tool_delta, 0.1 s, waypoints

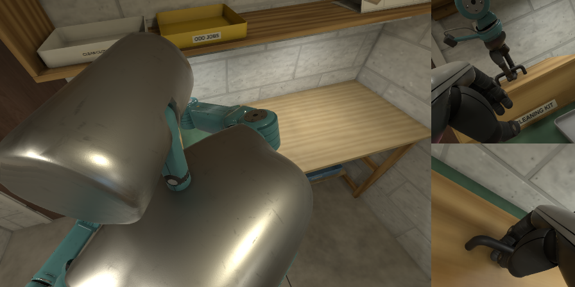R -401 700 648, -1 100 -4, 10 4 99, 0, tips 13 52 119, 21 48 122, 4 49 122. L -401 709 441, 25 77 59, 19 56 -81, 20, tips 15 -30 124, 21 -64 125, 4 -65 125. Base. Camera 1609, -4 75 66, 100 6 0

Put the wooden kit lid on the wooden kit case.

R498500498499498500500t506519489i499486493m501494497 L499500500500500500501t500500500i500500500m500500500 B500500500
